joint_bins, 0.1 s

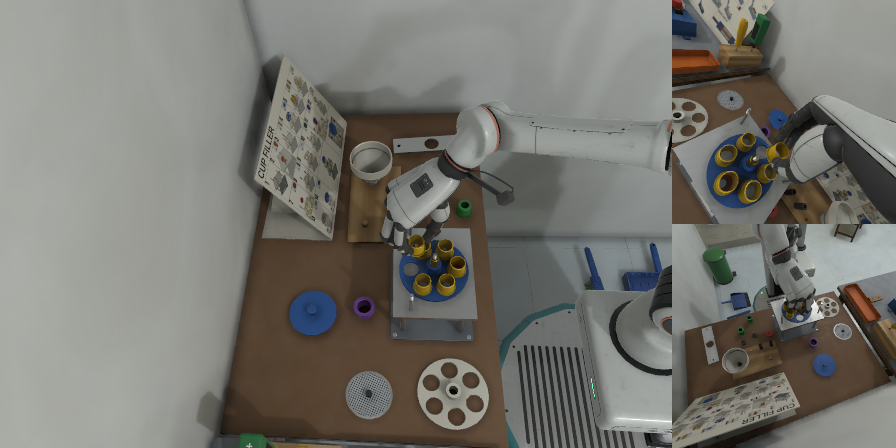R joints 26 0 108 19 61 -84, 566 -118 227, -1 0 -100, 91 42 -1, 25, tips 21 42 177, 34 89 178, 9 89 177, -14 61 80, -31 59 72. Torso joints 376. Base. Camera 596 445 1173, 13 -53 -84, -99 -8 -10

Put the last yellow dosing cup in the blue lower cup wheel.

126 129 132 131 122 127 19 128 128 128 128 128 128 128 128 128 128 128 128 128 128 128 128 128 128 128
